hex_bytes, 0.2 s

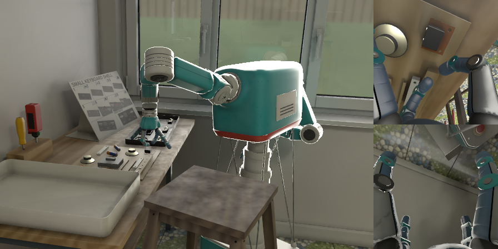R 385 738 1827, 0 100 -3, -84 2 54, 126, tips 0 -73 123, 72 0 123, 0 72 123, -72 0 123. L -136 507 1386, 1 100 1, 54 -1 84, 17, tips 0 15 111, 96 0 109, 0 -15 111, -96 0 109. Base. Camera 1291, 1 29 96, 100 -3 0

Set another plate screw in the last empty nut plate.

8008008008008008000008008008008008008008008008008008008007095F08067FC803691DDB800800800800800800800800800800800800800800800
